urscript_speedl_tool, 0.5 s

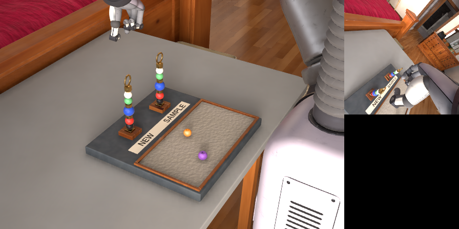R -99 443 929, -11 99 -3, 44 8 89, 16, tips 13 18 90, 14 58 91, 5 37 62, -8 34 55. Base. Camera 713, 0 57 82, 100 -1 0

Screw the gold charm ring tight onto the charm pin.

speedl(in_tool([-0.026, 0.019, 0.116, 0.15, -0.23, -1.23]), a=5)
rq_move(204)
set_thumb([0.000, 0.000, 0.000])
set_index([0.000, 0.000, 0.000])
set_middle([0.000, 0.000, 0.000])
set_ring([0.000, 0.002, 0.000])
set_base([0.000, 0.000, 0.000])
